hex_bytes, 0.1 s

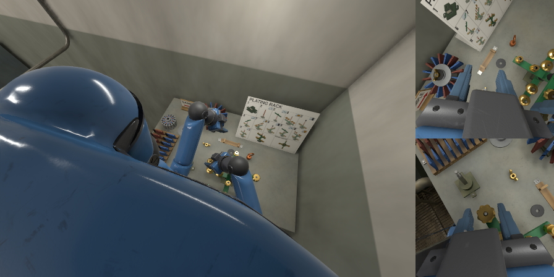R 17 686 243, -42 82 38, 67 0 74, 48. L 83 596 398, 53 81 26, 7 27 -96, 48. Base. Camera 1752, 0 88 48, 100 0 0

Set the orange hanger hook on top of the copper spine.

82983F7817F88157E57CD8008008008008008007D6800800800
